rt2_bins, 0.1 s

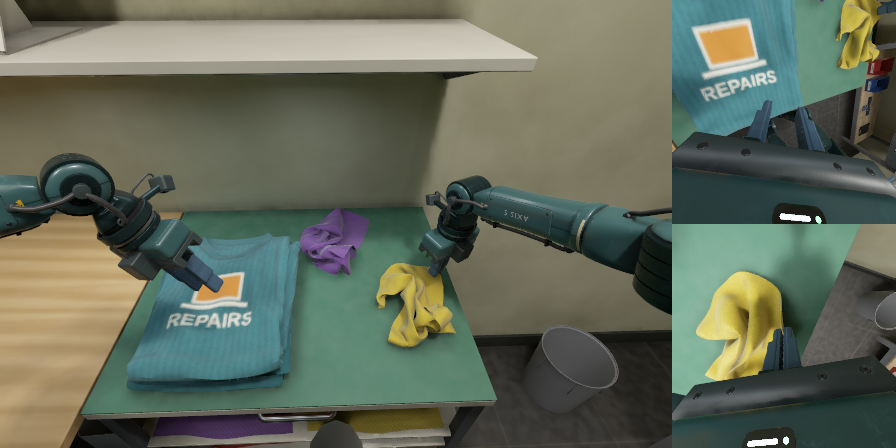R 602 -219 851, 7 7 -100, 52 -85 -2, 2. L 440 200 1002, 9 -42 -91, -35 -86 36, 33. Base. Head 0 40. Camera 114 0 1391, 77 0 -64, 0 -100 0

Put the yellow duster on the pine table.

0 127 128 128 128 128 128 255 128 128 128 128 128 128 178 128 128 128 128 128
